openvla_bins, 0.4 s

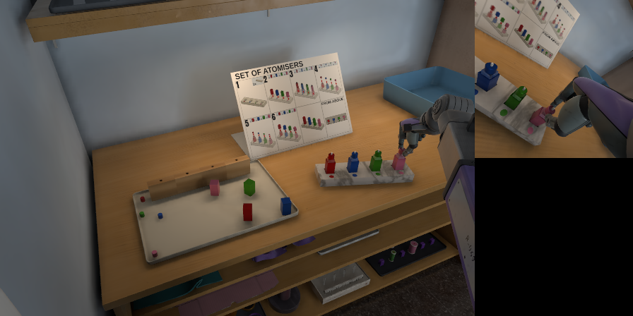R 494 -25 989, 6 77 63, -3 -63 77, 0, tips 15 35 121, 15 65 123, 7 33 70, -8 29 64, -17 31 56. Base. Camera 1466, -5 -82 -57

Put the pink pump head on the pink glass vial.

128 128 128 128 128 128 18 128 123 128 128 132 128 128 128 131 129 128 131 128 128 129 128 128 128
